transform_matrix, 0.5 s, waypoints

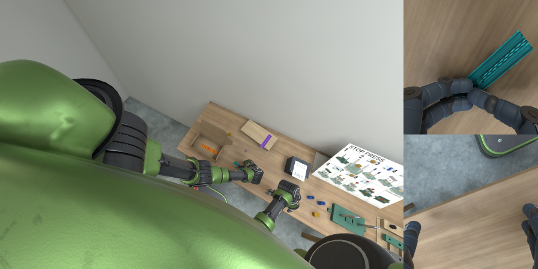R 308 -393 46, 0 -2 -100, 31 95 -2, 126, tips 0 -75 146, 12 74 147, -12 74 146. L 396 -142 3, 0 0 -100, 94 35 0, 0, tips 0 5 131, 12 -6 133, -12 -4 132. Base. Camera 86 28 981, 38 21 -90, 48 -88 0
right matrix: -0.950 0.313 -0.003 0.308 0.313 0.950 -0.017 -0.393 -0.002 -0.017 -1.000 0.046; gripper: 0.126; thumb: 0.000 -0.075 0.146; index: 0.012 0.074 0.147; middle: -0.012 0.074 0.146
left matrix: -0.349 0.937 -0.004 0.396 0.937 0.349 0.002 -0.142 0.003 -0.003 -1.000 0.003; gripper: 0.000; thumb: 0.000 0.005 0.131; index: 0.012 -0.006 0.133; middle: -0.012 -0.004 0.132
base: 0.000 0.000 0.000

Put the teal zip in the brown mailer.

right middle: -0.012 0.074 0.147
left matrix: -0.349 0.937 -0.005 0.395 0.937 0.349 0.002 -0.142 0.003 -0.004 -1.000 0.045; thumb: 0.000 -0.007 0.122; index: 0.012 0.006 0.125; middle: -0.012 0.006 0.126
